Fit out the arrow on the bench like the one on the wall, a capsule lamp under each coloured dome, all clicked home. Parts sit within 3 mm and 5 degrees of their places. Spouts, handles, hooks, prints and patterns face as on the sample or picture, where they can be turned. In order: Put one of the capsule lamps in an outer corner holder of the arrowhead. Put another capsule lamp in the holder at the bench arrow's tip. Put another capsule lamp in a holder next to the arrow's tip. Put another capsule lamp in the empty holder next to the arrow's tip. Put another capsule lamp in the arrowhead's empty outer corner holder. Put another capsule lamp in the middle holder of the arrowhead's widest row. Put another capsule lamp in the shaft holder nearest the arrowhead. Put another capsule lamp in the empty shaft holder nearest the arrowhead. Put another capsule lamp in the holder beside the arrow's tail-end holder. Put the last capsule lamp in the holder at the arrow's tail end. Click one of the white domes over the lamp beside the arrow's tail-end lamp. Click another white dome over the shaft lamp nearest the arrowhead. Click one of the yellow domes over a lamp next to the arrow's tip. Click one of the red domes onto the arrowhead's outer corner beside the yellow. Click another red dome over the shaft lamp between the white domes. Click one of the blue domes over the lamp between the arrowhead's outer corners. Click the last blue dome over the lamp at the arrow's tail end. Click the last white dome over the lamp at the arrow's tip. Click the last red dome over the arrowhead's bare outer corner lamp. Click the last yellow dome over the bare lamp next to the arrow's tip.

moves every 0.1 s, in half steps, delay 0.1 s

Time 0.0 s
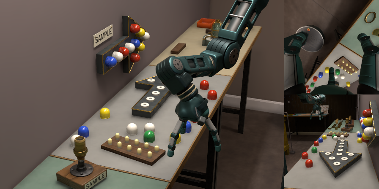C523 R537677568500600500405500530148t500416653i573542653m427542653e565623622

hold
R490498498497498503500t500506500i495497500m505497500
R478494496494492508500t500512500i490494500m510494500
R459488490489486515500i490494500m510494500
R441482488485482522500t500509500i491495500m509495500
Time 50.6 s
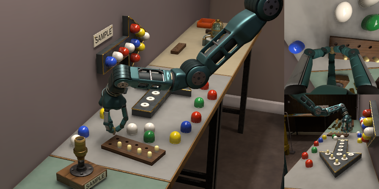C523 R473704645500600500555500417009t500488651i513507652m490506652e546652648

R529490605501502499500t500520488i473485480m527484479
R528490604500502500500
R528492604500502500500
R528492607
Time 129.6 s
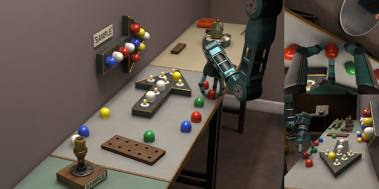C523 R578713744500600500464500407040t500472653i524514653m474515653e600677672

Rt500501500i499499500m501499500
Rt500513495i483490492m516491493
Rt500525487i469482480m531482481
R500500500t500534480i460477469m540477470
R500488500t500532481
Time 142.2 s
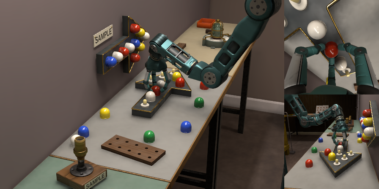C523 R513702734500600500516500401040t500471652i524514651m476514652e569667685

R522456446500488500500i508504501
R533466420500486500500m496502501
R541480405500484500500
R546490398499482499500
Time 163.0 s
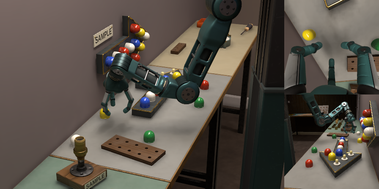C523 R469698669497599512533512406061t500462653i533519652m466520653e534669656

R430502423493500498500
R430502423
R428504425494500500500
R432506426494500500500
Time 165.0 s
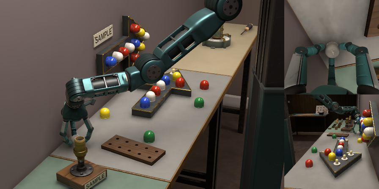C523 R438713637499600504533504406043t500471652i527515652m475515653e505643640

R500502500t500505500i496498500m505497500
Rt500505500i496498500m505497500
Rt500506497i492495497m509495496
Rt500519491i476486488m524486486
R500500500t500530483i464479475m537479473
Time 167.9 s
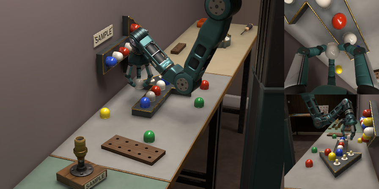C523 R496693731500600504502504400034t500477651i524514651m478512652e543671681

R558490596503510500500i461479472m540479470
R558490596501508501500i461479472m540479470
R557490594500508500500i461479472m540480470
R558490596501510499500i461479472m540480470
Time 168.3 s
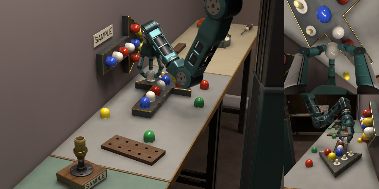C523 R511691755500600503495503400034t500477651i524514651m478512652e546668694

R558494596501510499500i461479472m540480470
R558496596503510500500i461479472m540480470
R557498594503508500500i461479471m540480470
R555502593500508500500i461479471m540480470
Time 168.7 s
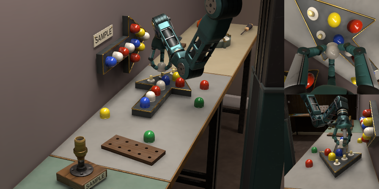C523 R524690775501600504487504401034t500477651i524514651m478512652e549663706

R551506585500508500500i461479471m540480470
R542512572503508500500i461479471m540480470
R531520550503506500500i461479471m540480470
R517524528i461479471m540480469
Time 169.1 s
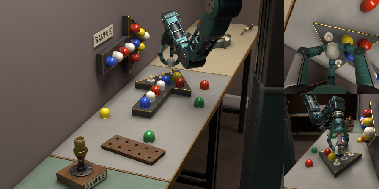C523 R534692793501600503482504402034t500477651i524514651m478512652e552658715

R506518510501502499500i460479471m540480469
R501510501i460479471m540480469
Ri460479471m540480470
Ri460480471m540480470
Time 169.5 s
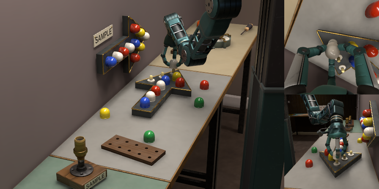C523 R536695795501600504481504402034t500477651i524514651m478512652e552657716

Ri460480471m540480470
Ri460480471m540481470
Rt500528484i460480471m540481470
Ri460480471m540481470
Ri460480471m540481470
R499498499i460480471m540481470
Ri460480471m540481470
Ri460480471m540481470
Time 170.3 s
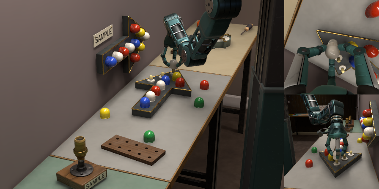C523 R536695795501600504481504402034t500477651i524514651m478512652e552657716

Ri460480471m540481470
Rt500528485i460480471m540481470
R501508499i460480471m541481470
R501520499i460480471m541481470
R501528499i460480471m541481470
R500528500i460480471m541481470
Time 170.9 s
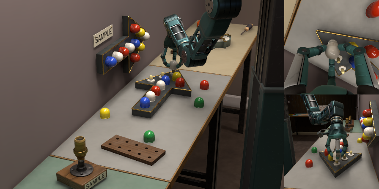C523 R536698795501600504481504402034t500477651i524514651m478512652e552658715

R500526500i460480471m541481470
R500522500i460480471m541481470
R500520500i460480471m541481470
R500520500i460480471m541481470
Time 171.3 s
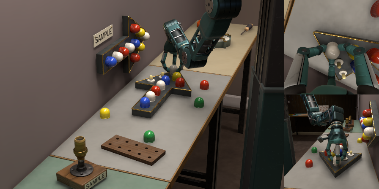C523 R536703795501600504481504402034t500477651i524514651m478512652e552659714

R500522497i460480470m541481469
R502526496i460480471m541481470
R500534494i460480472m541481470
R501542492t500530483i462478474m538478471
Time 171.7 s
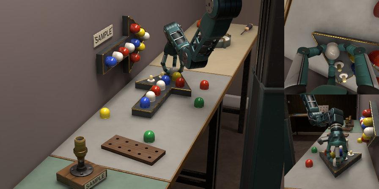C523 R536705795501600506481506402034t500477651i524514651m479512651e553659713

R501546492
hold
R501544492494500500500
hold
hold
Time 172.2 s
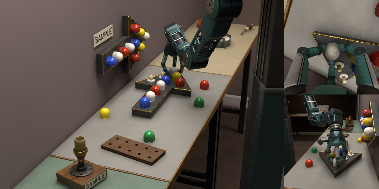C523 R536705795500600507481507402034t500477651i524514650m479512651e553660713

R500528494t500516493i479488490m521488489
R499512499t500501500i499500500m501500500
R499506499t500499500i500500501m500500501
R499498499t500499500i501500500m499500500
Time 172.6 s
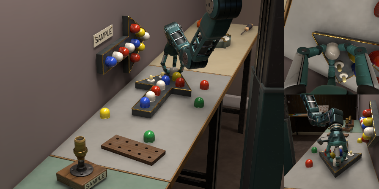C523 R536705795501600504481505402037t500475651i526515651m477513652e553659713

R499488499t500498500m499500500
R501476499t500498500i501501500m499501500
R510464494500502500500t500490500i507504500m492505500
R524462484500504500500t500489500i509505500m491505500
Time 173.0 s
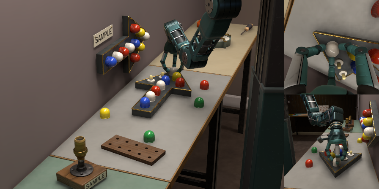C523 R537700794501600504480504402043t500471652i527516651m475515652e553659714

R544472472497506500500t500491501i507504501
R563480463497510500500t500496501i503501501
R576492456497510500500
R582502451497510500500t500499500m499501500
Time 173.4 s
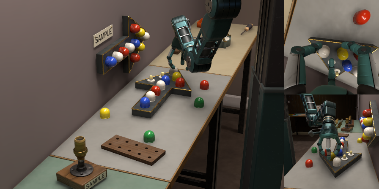C523 R547696788501600503475503403060t500462652i534520652m467519652e557662711

R582510448496510501500
R579514451496510501500
R569518460497508500500
R556520467497508500500
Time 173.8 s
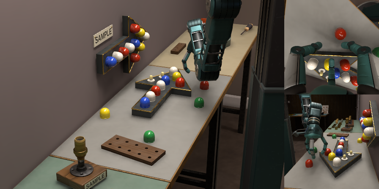C523 R566698776500600501467501405061t500461652i534519652m467519652e566669700

R540522476
R525520486499504499500
R512514492
R503508497
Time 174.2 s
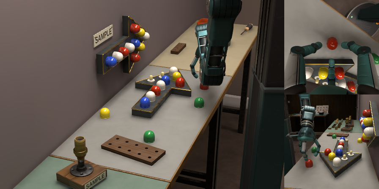C523 R572702773500600500464500407061t500461652i534519652m467519652e568671696

R500504500500500500500
hold
hold
R500516500t500503500i498499500m502499500
R501532501t500505500i496498500m504498500
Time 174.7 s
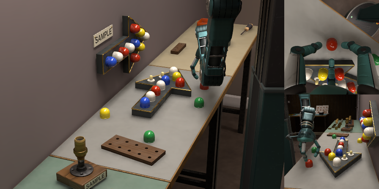C523 R572703773500600500464500407061t500461652i534519652m467519652e568671695

R501540501
R500538500t500505500i496498500m503498500
R500530500t500505500i496498500m503498500
R500518500t500505500i496498500m503498500
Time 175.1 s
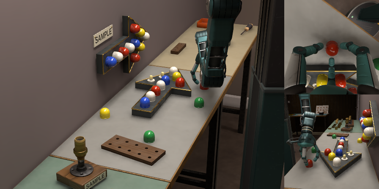C523 R572711773500600500464500407051t500467652i530517652m470517652e568672693

R501508499t500505500i496498500m503498500
Rt500505500i496498500m503498500
R500500500t500505500i496498500m503498500
Rt500505500i496498500m503498500
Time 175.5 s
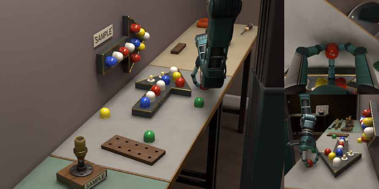C523 R572713773500600500464500407041t500473652i525515652m474515652e569672692

Rt500501500i499500500m499500500
R500498500t500512495i484491493m515491494
R500488500t500524488i470483482m530483483
R500476500t500532481i461477471m539477472
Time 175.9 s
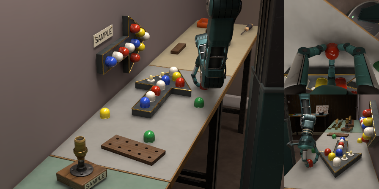C523 R572712773500600500464500407035t500476652i523513652m476514652e568672693

R497462500
R492450499
R472440498t500529483
R449436500
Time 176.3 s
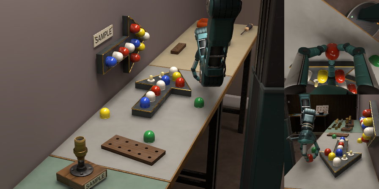C523 R571704773500600500464500407034t500478651i522513652m476514651e568672695

R424444498
R406454500
R397466498
R394474498
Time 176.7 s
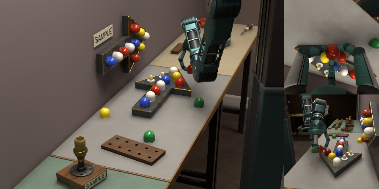C523 R551691772500600500464500407034t500478651i522513652m476514651e559668701

R394484498
R394490498
R394496498
R394502498
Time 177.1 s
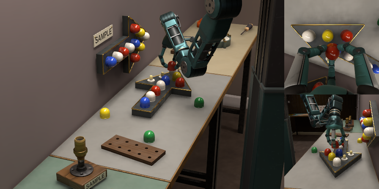C523 R527689772501600500464500407034t500478651i522513652m476514651e548664705

R405510498
R421518498
R446524500
R470524500
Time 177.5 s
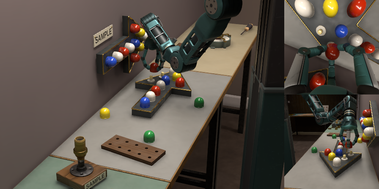C523 R510693772501600500464500407034t500478651i522513652m476514651e539660706

R486516499
R497508500i462479472m538479472
Ri462479472
Ri462480472m538479473
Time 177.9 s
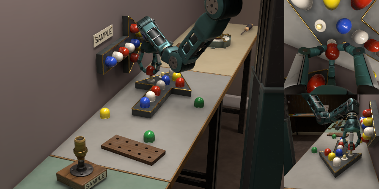C523 R509695772500600500464500407034t500478651i523513652m476514651e539660706

Ri462480472m538479473
R500500500i462480472m538479473
R500502500i462480472m538479473
R503512503i462480472m538479473
R504522504i462480472m538479473
R503528503i462480472m538479473
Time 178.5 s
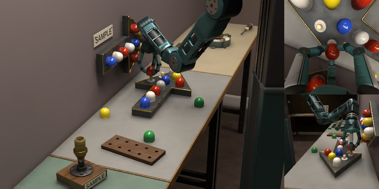C523 R509697772500600500464500407034t500478651i522513651m476514651e539660705

R501528499i461480472m538479473
R501526499i461480472m538479473
R500520500i461480472m538479473
R500518500i461480472m538479473
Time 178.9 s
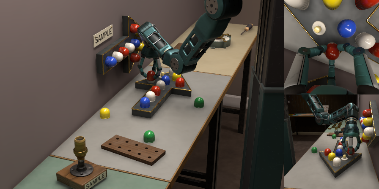C523 R509702773500600500464500407034t500478651i522513651m476514651e540661704

R501520499i461480472m538479473
R501522499i461480472m539479473
R502526496t500528484i461480472m538480473
R503534495i461480473m539480473
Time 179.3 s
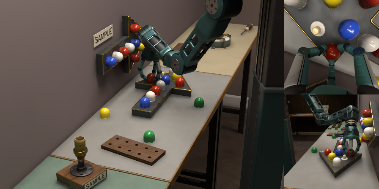C523 R509705773500600501464500407034t500478651i522513651m476514651e541662704

R503538495t500529483i463479473m537479474
R503540495
hold
hold
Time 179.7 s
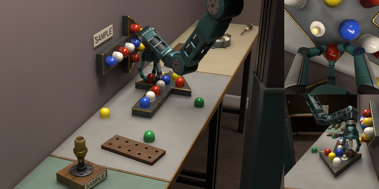C523 R509705773499600502464502407034t500478651i522513650m476514650e541662703

R502524496t500522488i471483482m529483483
R500510500t500508497i489494496m511494496
R500504500t500499500i500500501m500500501
R500498500i501500500m499500500
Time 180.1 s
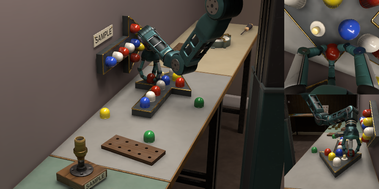C523 R509705773500600500464500407036t500477651i524514651m475514651e541662704

R500488500t500499500m499501500
R500474500t500499500i501500500m499501500
R498458491503498500500t500493500i504502500m496502500
R494452478504494499500t500487501i509505501m492505501
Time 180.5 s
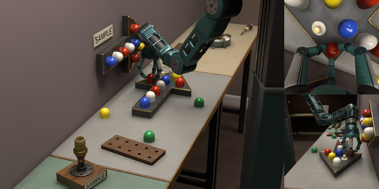C523 R509700772500600501465501406041t500474651i525514651m473516651e540661704

R483460448506492498500m493504501
R474470419507492496500m496502501
R468482400507490496500t500497500
R463490394506488498500
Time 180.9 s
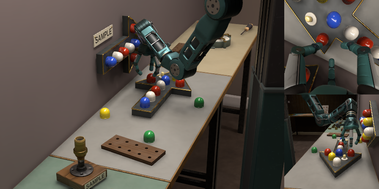C523 R505693760502600506470506405059t500463652i533519652m467519652e539664698

R460496394506490498500t500499500
R461500396507490496500
R460502397509490498500
R455504398507488499500
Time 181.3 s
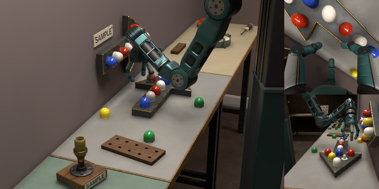C523 R495692734503599513479513403060t500462652i533519652m467519652e539670681

R452506398507488499500
R451510399506490498500
R446512403507490499500
R441516406507490499500
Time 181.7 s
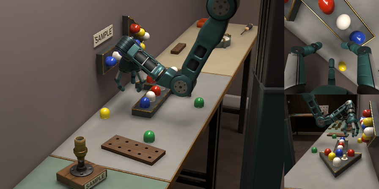C523 R484694713503598520487520403060t500462652i533519652m467519652e538671671

R433518412507488499500
R430522421506488500500
R429526440506490500500
R431526462506492500500
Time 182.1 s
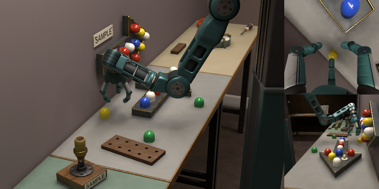C523 R469699696502597526495526403060t500462652i533519652m467519652e530668664

R443520484503494500500
R459516499501496501500
R477510504
R494506502
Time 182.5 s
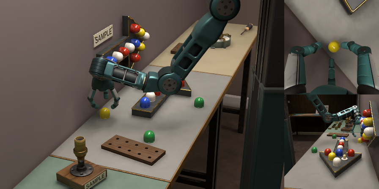C523 R460702695501596528498528404060t500462652i533519652m467519652e524664663

hold
hold
hold
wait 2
R500516500t500502500i498499500m502499500
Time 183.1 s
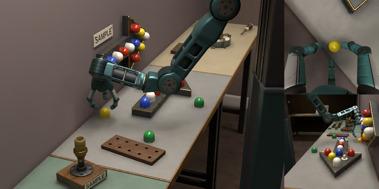C523 R460703695500596527498527404060t500462652i533519652m467519652e524664663

R499530501t500504500i496498500m504498500
R499536501m504498500
R500536500t500504500i496498500m504498500
R500528500t500504500i496498500m504498500
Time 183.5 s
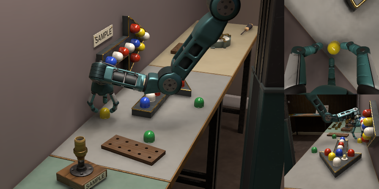C523 R460709695501596527498527404053t500465652i530517652m470517652e525665663

R500518500m504498500
Rt500504500i497498500m504498500
Rt500504500i496498500m504498500
R500500500m504498500
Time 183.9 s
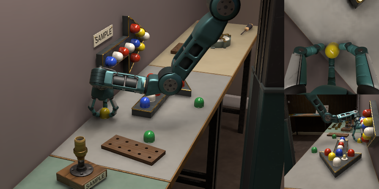C523 R460712695501596527498527404044t500470652i526515652m474515652e525665663

Rt500504500i496498500m504498500
Rt500504500i501500500m501500500
R500498500
R500488500t500510496i485491494m516491493
R503478500t500522489i469482482m531482481
